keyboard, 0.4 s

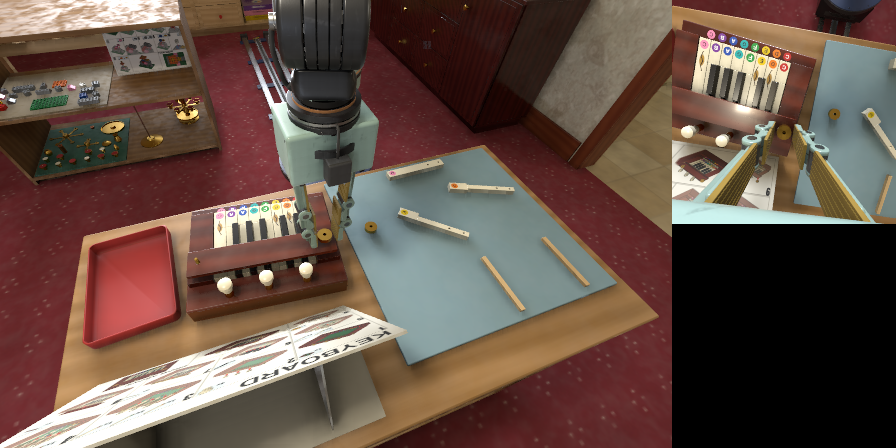R -10 459 351, 0 100 0, 93 0 36, 36. Camera 1332, 2 78 62, 100 -2 0

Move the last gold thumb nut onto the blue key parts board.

> e14 x19
